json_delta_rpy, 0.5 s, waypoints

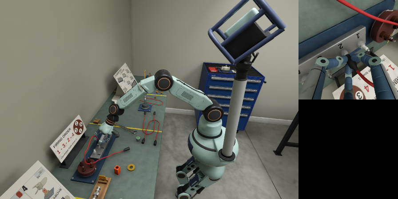R 682 144 68, 44 34 -83, 68 47 56, 12, tips 0 -10 143, 15 7 144, -13 9 143. Base. Camera 310 907 857, 6 -86 -50, -100 -8 2

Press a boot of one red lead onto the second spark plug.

{"arm": {"position": {"x": 1.6, "y": 2.1, "z": -9.2}, "rotation": {"roll": -0.2, "pitch": 0.6, "yaw": 0.1}, "grip": 0.00, "thumb": {"thumb_x": 0.0, "thumb_y": 3.9, "thumb_z": -2.9}, "index": {"index_x": -5.0, "index_y": -2.5, "index_z": -2.0}, "middle": {"middle_x": 4.4, "middle_y": -4.6, "middle_z": -1.9}}, "base": {"forward": 0.0, "left": -0.1, "turn_left": 0.0}}
